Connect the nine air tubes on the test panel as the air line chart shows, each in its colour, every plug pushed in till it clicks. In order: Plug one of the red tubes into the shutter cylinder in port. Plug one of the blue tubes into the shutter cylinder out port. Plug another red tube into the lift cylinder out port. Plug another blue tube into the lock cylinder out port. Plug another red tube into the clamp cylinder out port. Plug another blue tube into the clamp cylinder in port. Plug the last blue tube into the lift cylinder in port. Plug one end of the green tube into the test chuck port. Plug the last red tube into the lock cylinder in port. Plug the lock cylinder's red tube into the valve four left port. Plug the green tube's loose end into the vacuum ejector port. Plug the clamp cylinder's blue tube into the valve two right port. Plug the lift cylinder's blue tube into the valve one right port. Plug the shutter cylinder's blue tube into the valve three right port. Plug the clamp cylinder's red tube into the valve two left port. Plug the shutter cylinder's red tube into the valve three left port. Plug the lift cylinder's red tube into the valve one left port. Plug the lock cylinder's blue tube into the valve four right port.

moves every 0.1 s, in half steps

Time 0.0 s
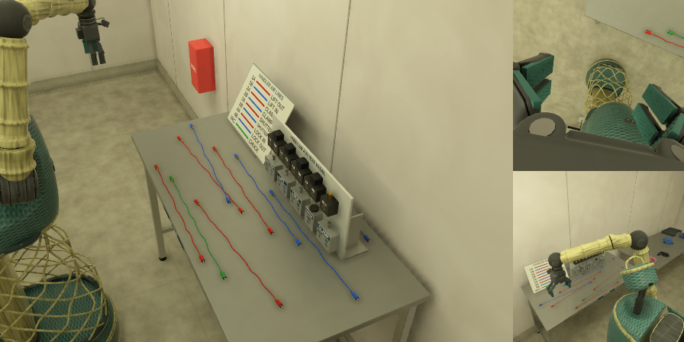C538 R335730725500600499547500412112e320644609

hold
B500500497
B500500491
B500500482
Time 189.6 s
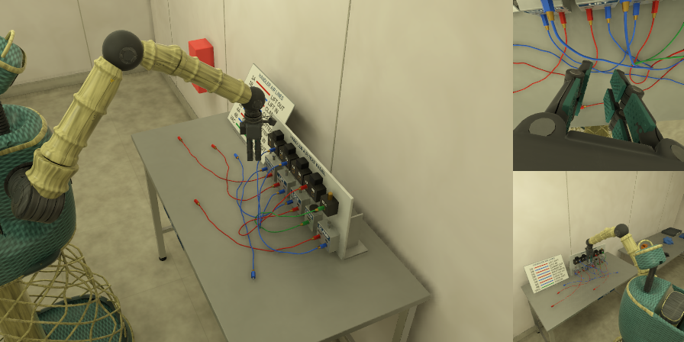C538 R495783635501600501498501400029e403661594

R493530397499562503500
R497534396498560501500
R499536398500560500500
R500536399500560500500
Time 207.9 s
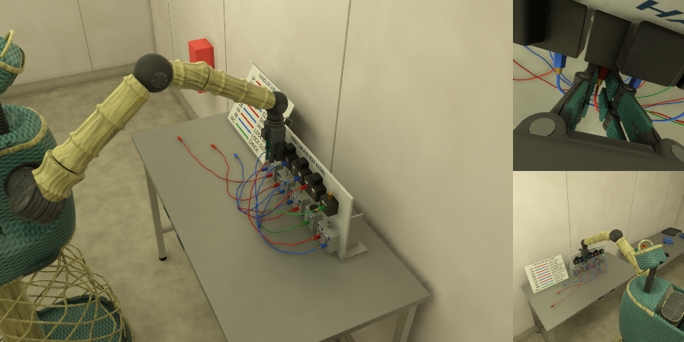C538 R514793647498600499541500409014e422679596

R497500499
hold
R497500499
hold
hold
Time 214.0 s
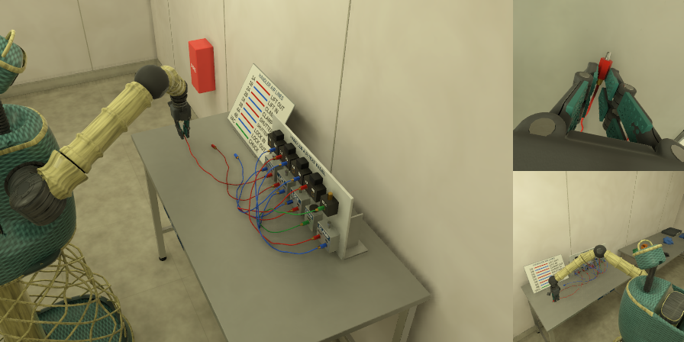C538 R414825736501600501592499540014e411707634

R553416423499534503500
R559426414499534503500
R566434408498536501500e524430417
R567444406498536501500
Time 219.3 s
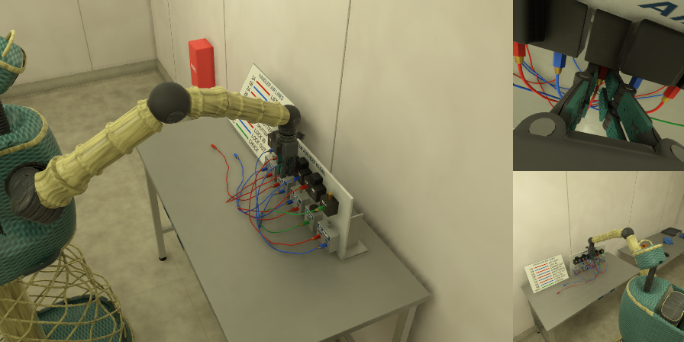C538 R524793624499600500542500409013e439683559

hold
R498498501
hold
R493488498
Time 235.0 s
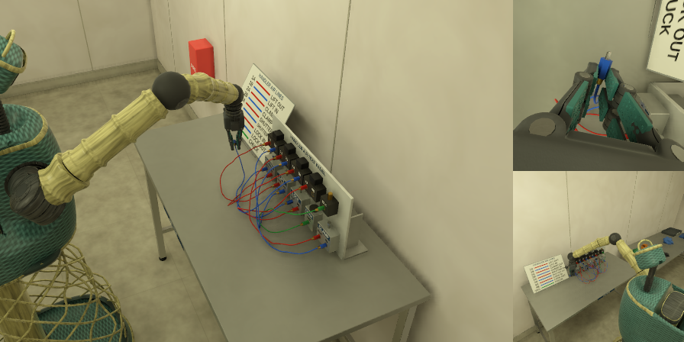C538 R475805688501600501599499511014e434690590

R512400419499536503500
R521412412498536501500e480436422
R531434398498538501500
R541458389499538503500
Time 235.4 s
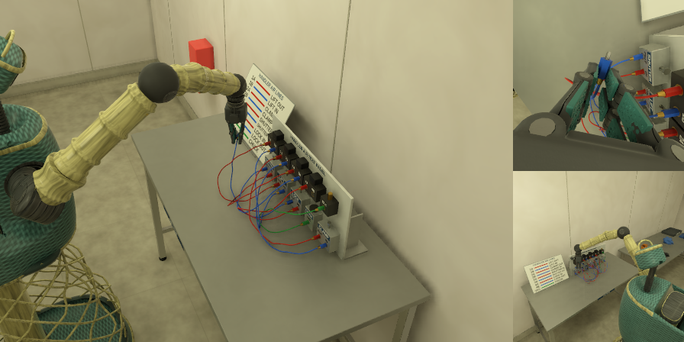C538 R479787669501600501599499484014e429675573

R550480384499536503500
R553496381498536501500e501484424
R553500381498536501500
R553498381498536501500
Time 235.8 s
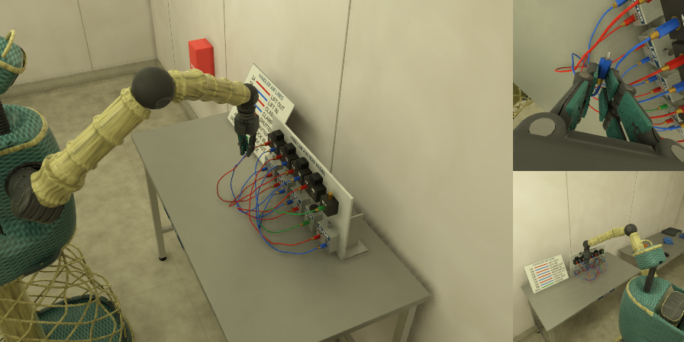C538 R489784647500600501592500461014e429671556

R551498381498534501500
R551498383499534498500e498494434
R551500383499534498500e499496435
R553500381498534501500e498498440
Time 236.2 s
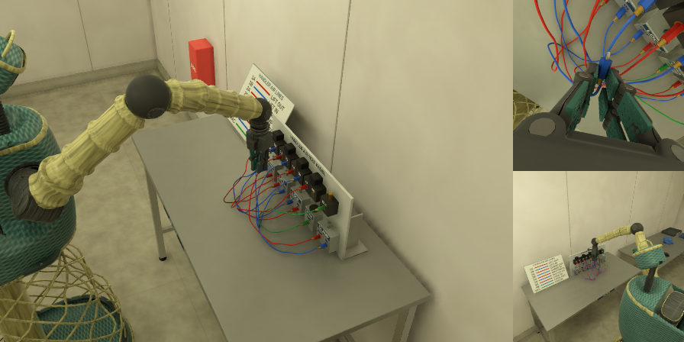C538 R502784618500600501577500436014e428669541

R551500383498534501500e499502444
R554502391498534501500e502506451
R562508403497532499500e509514468
R567514425497530499500
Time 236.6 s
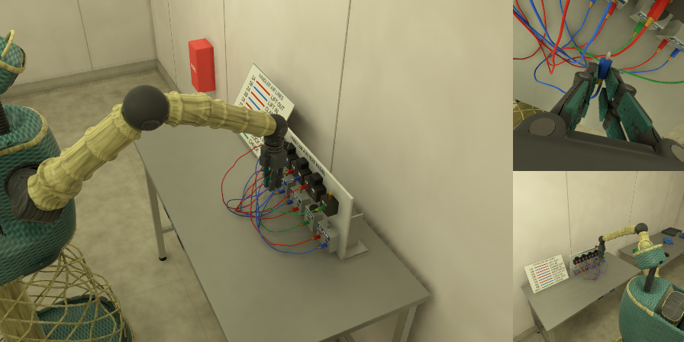C538 R514785594500600501558501419014e429671530

R569524453498524501500
R566526475500518500500
R557526486499514498500
R544520493499510498500
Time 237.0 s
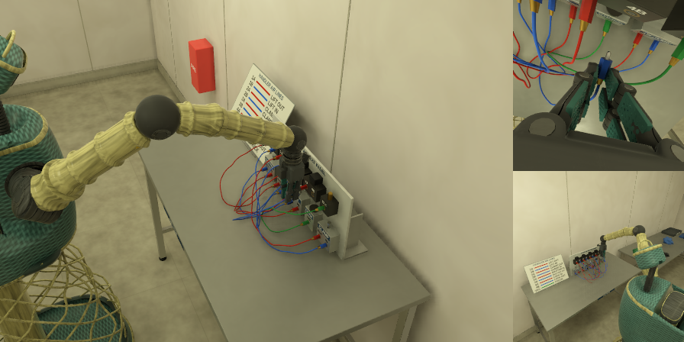C538 R528790587499600500545501411014e436678532

R530512497499506498500
R519508500499504498500
R509502501
hold
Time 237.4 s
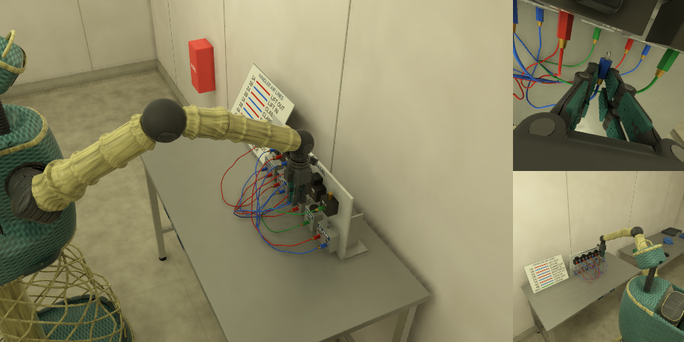C538 R533792586500600500542500409014e439682534

hold
hold
R498500501
hold
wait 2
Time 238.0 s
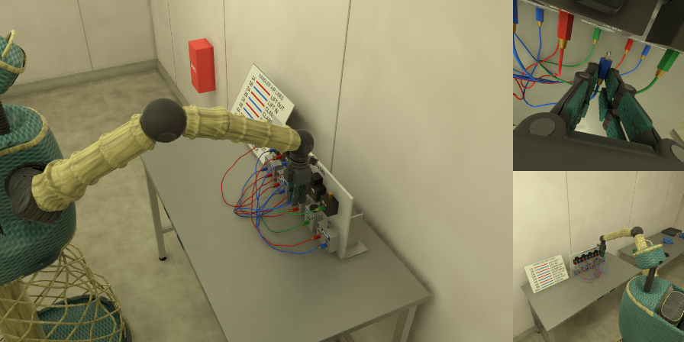C538 R533792586500600500542500409014e439682534

R504498511
R510498520500502500500
R514500519
R515498514
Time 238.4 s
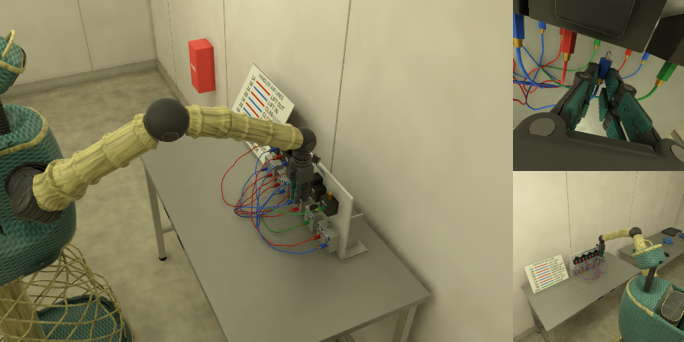C538 R536792589499600500541500409014e440683537

R514498510
R513498508
R511498507
R508498506
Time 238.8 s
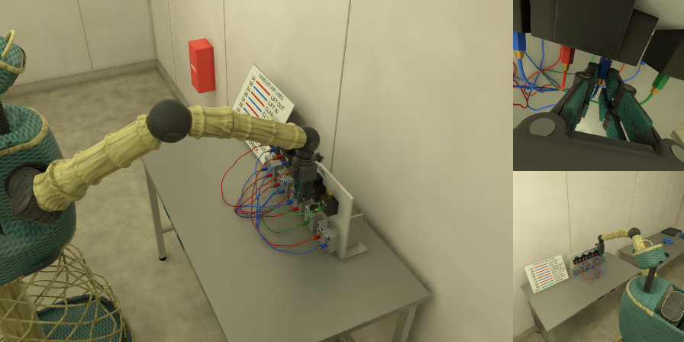C538 R538792590499600500541500409014e441685539

R510498505
R510498505
R513498507
R515500508
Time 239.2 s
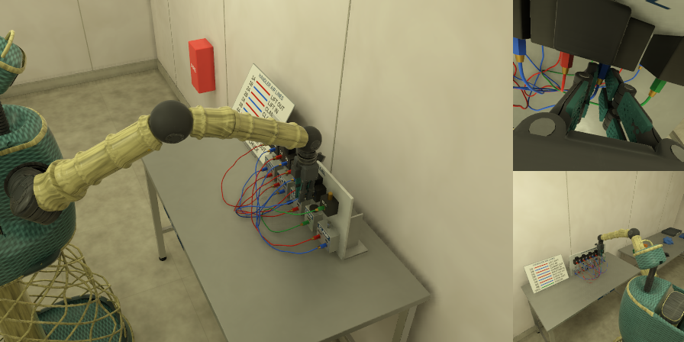C538 R540792591499600500541500409014e442687540

R513500507
hold
R503498503
R496498499e498494486
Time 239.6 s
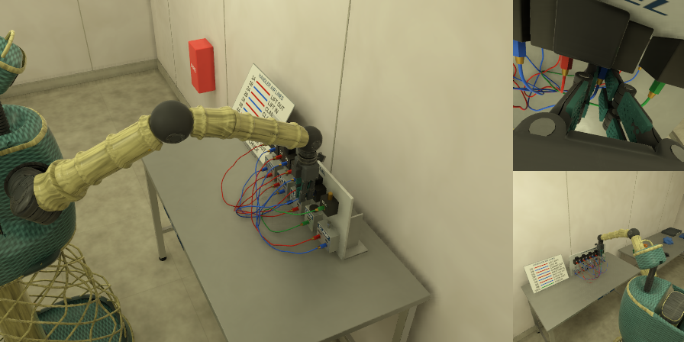C538 R540792591499600500541500409014e443687541

hold
R496498499
hold
hold
R496498501500500500515
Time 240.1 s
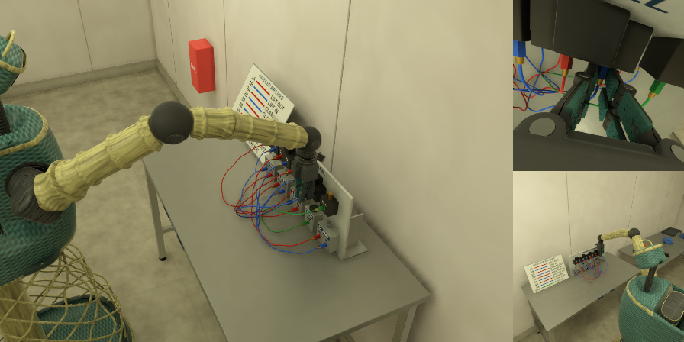C538 R540792591500600500541500409014e442686539

hold
hold
hold
R493490498
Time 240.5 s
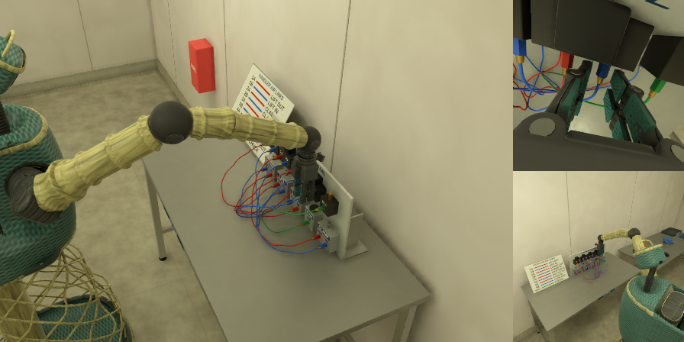C538 R539792591500600500541500409029e442686539

R481470493
R459448483
R435432472
R418430465
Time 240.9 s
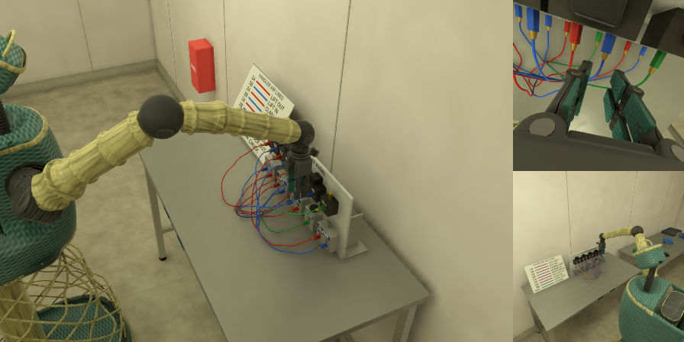C538 R531783587500600500541500409029e435677533

R410434461
R417444463e433442441
R429454468e444456448
R446466475
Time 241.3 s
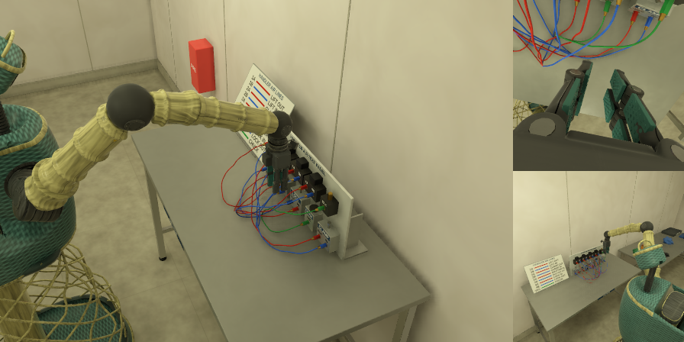C538 R514771580501600500541500409029e421664521

R464476484
R479486492
hold
hold
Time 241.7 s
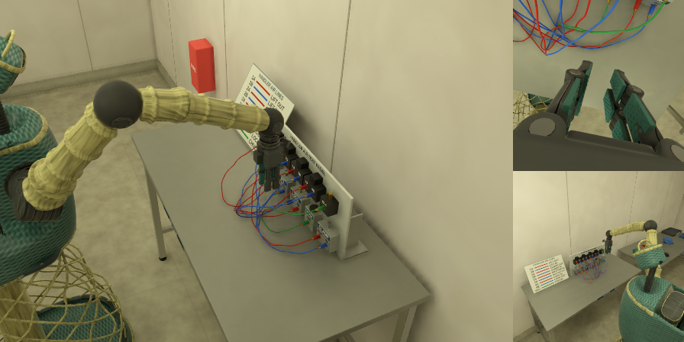C538 R509767577500600500541500409029e416660518

hold
hold
R498498501
hold
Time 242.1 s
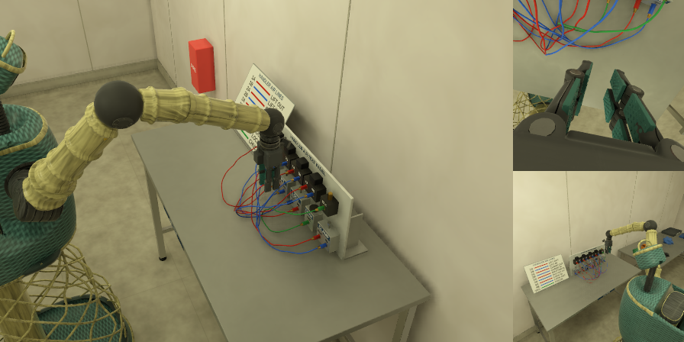C538 R509767577500600500541500409029e416660518

hold
hold
hold
hold
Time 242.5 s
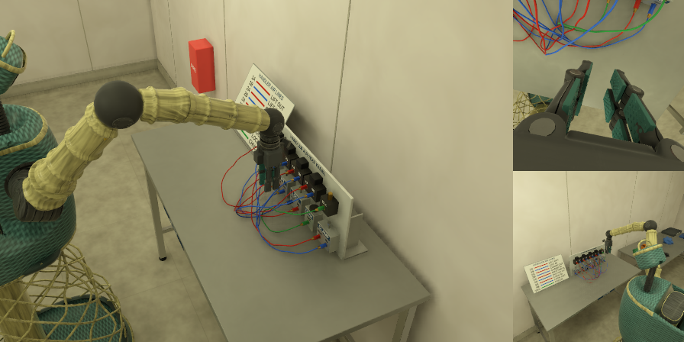C538 R509767577500600500541500409029e416660518

hold
hold
hold
hold
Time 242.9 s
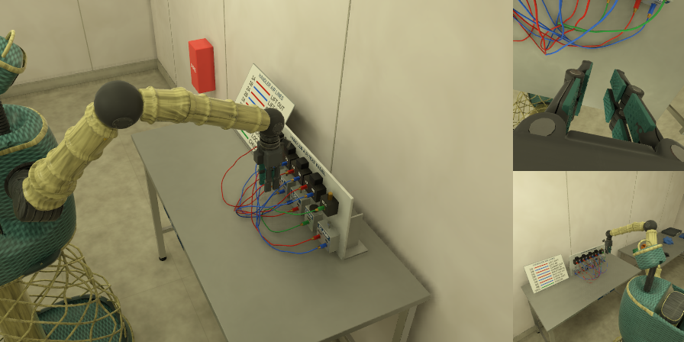C538 R509767577500600500541500409029e416660518

done
